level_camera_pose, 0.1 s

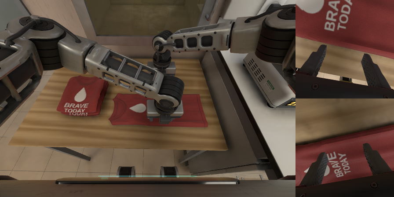R 54 444 364, 0 99 -12, 100 0 -1, 66. L 53 443 204, 0 99 12, 100 0 0, 66. Base. Head 0 56. Camera 1261, 0 83 56, 100 0 0
R514611341500599488600500499066 L513611301500599512600500500066 B500500500 E500500

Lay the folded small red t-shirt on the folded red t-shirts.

R514614340500599488600500499066 L513614302500599513600500499066 E499499
